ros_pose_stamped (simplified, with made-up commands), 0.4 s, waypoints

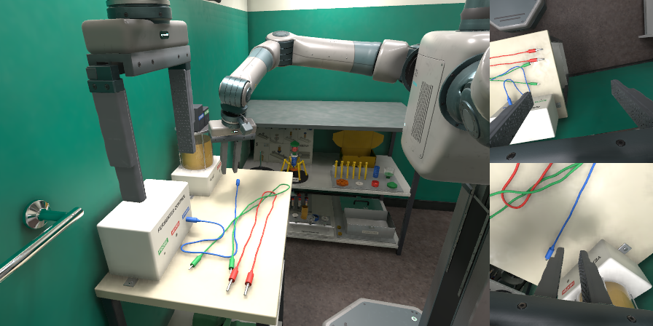R 611 -44 93, 17 -19 -97, 85 53 4, 25. L 538 444 335, 0 0 -100, 0 100 0, 128. Camera 350 751 490, 23 -88 -41, -97 -24 -3
right_pose: {position: {x: 0.6111, y: -0.0440, z: 0.0930}, orientation: {x: 0.485, y: 0.865, z: -0.043, w: 0.122}}
right_gripper: {position: 0.0246}
left_pose: {position: {x: 0.5383, y: 0.4435, z: 0.3350}, orientation: {x: 0.000, y: -1.000, z: 0.001, w: 0.001}}
left_gripper: {position: 0.1280}

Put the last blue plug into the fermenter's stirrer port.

right_pose: {position: {x: 0.6046, y: -0.1006, z: 0.0847}, orientation: {x: 0.596, y: 0.787, z: -0.092, w: 0.125}}
left_pose: {position: {x: 0.5382, y: 0.4437, z: 0.3350}, orientation: {x: 0.000, y: -1.000, z: 0.001, w: 0.001}}
